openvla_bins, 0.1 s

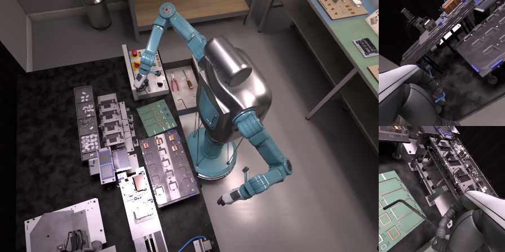R -279 -226 1536, 10 32 94, -76 63 -14, 0, tips 17 39 106, 19 52 108, 7 45 63. L 178 354 1203, -6 44 89, 90 -36 24, 39, tips 15 -10 124, 15 -84 125, 6 -44 74. Base. Camera 1634, 6 -44 -89

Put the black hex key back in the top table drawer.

128 128 128 128 128 128 0 128 128 128 128 128 128 128 128 128 128 128 128 128 128 128 104 128 128 128 128 128 128 128 128 128 127 128 118
